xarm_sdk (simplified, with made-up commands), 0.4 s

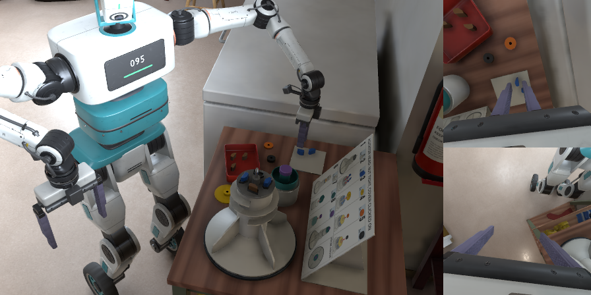R 357 -362 978, 0 0 -100, 0 100 0, 128. L 415 492 798, 0 0 -100, -39 92 0, 29. Base. Camera 1111 -635 1881, -53 54 -66, 70 71 2
right.set_servo_cartesian([357.2, -362.4, 978.3, 180.0, 0.1, 179.9])
right.set_gripper_position(850)
left.set_servo_cartesian([415.5, 492.4, 797.6, 180.0, -0.1, -157.2])
left.set_gripper_position(192)
base.move(0.0, 0.0, 0.0)

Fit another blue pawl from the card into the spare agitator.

right.set_servo_cartesian([357.1, -362.4, 978.3, 180.0, 0.1, 179.9])
left.set_servo_cartesian([417.9, 491.9, 783.4, 180.0, -0.1, -156.7])
